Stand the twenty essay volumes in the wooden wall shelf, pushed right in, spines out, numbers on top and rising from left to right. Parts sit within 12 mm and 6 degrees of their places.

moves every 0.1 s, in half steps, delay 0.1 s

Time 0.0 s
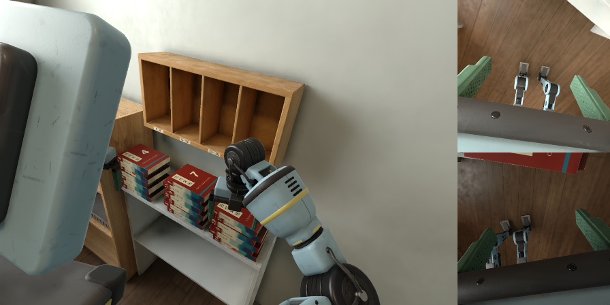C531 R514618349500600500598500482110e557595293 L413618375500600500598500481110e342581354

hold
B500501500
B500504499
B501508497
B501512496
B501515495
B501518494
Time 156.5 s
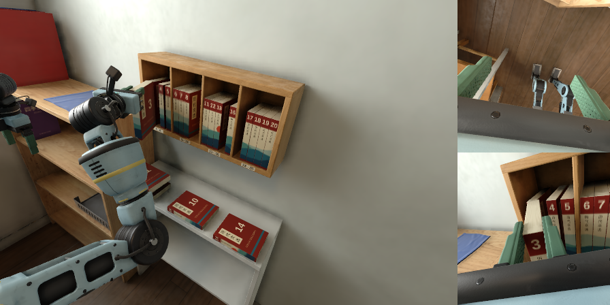C531 R433554418510500599599500490025e460615328 L328618414500600500593500463110e257581390

R520498501
R526496487
R522498487
R513498492502508498500
R493500505502526498500
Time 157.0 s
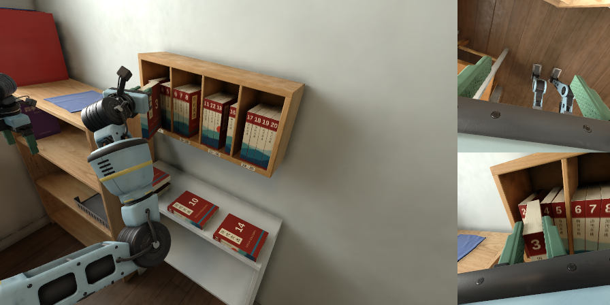C531 R438555419510500600600500490025e462614326 L328618414500600500593500463110e257581390

R478500515500546498500
R473500522500552500500e435470560
R478500525502548500500
R487498522502534500500
R496498518500520500500
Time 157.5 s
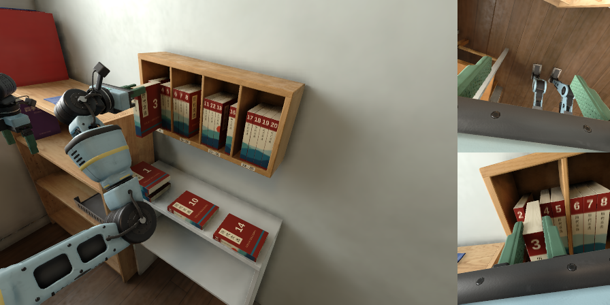C531 R432555423542499591591499458025e450610337 L327618414500600500593500463110e257581390

R501496510
R502498502502504500500
hold
hold
R512500516500502500500
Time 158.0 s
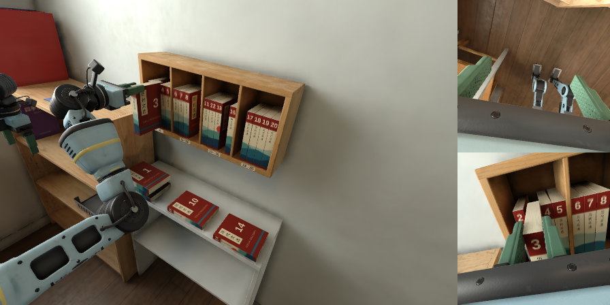C531 R431555426549500587587500451025e445608340 L328618414500600500593500463110e257581390

R523502536498502500500
R532502549
R533502551500504500500
R532502545
R525502536
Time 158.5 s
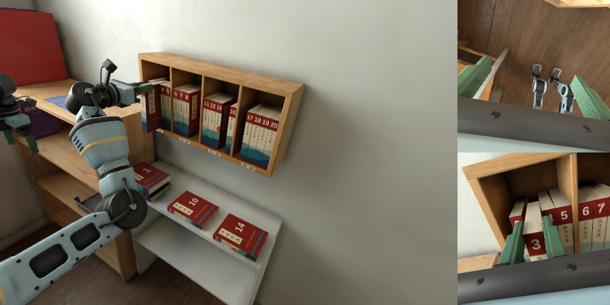C531 R436555435549501587587499451025e444606341 L328618414500600500593500463110e257581390

R517504523
R510508512498502502515
R505508505498502502511
R502506502
hold
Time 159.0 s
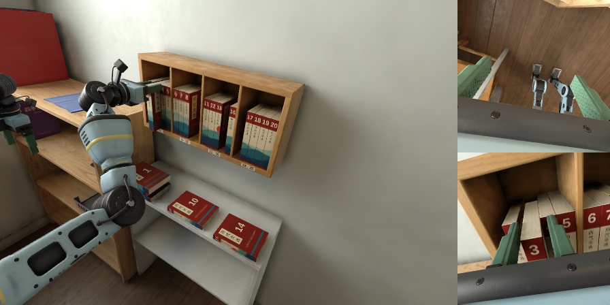C531 R440556440550501587587499450036e443605342 L328618413500600500593500463110e257581390

R496504497
R486510482e511508493
R477518464
R486528456
R502538460502500500500
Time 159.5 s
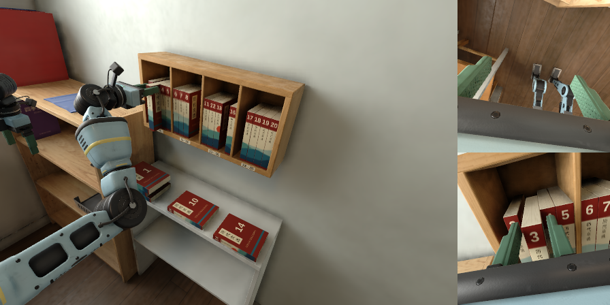C531 R437559437550501587587499450036e444607341 L328618414500600500593500463110e257581391

R516538474
R522530489
R525514512
R524506532
R524502542
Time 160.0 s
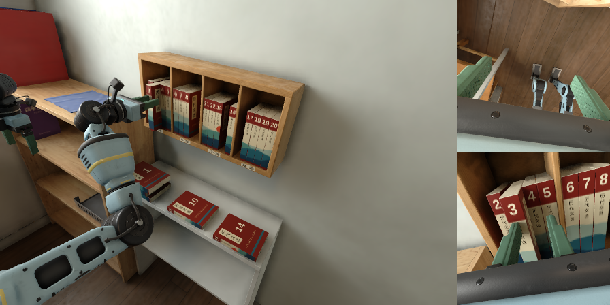C531 R441566432550501587587500450036e449615336 L328618413500600500593500463110e257581391

R523500540
R518500531
R511500520
hold
hold
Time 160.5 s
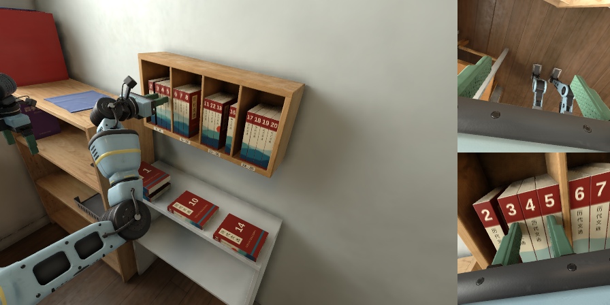C531 R446566440550501587587500450036e447612338 L328618413500600500593500463110e257581391

hold
R495500489e509498495
R487504474498500498500
R478528458495500493500
R473558448492500485500
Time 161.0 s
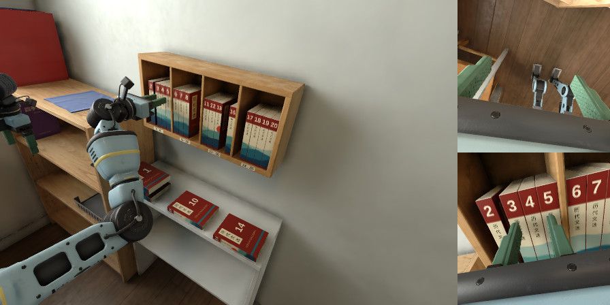C531 R444567437550501587587499450036e448613337 L328618414500600500593500463110e257581391

R470586441484500471500
R470604437477500460500e537552451
R470614439472502454500e540544445
R474618442471502449500e534540446
R474620444469500447500e530536448
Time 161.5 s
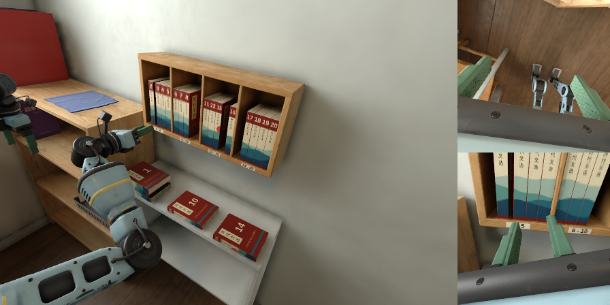C531 R436592421550501586580462454036e456626326 L328617414500600500593500463110e257581390

R475622446467500447500e525532453
R479622449467502445500e520528458
R480626453466502443500e515526462
R483624459466500441500e511522467
R487626466464500440500e504522474
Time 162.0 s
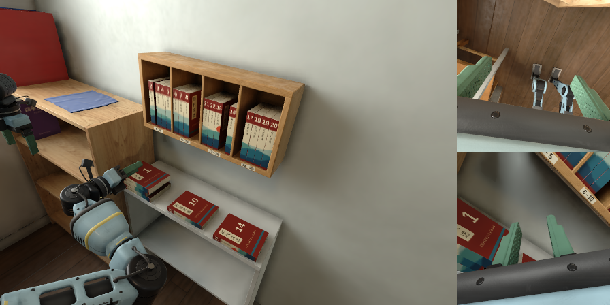C531 R430625407551501586548417472036e462634314 L328618414500600500593500463110e257581390

R493624475466502443500e498520484
R498616486467500447500e493518491
R501586494475500460500e492512497
R502558498484500473500
R502528500492500487500
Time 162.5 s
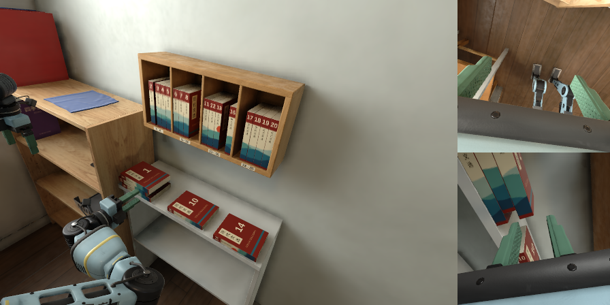C531 R429653402551500586504400498036e462639309 L328618414500600500593500463110e257581390

hold
hold
hold
hold
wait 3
R510498516
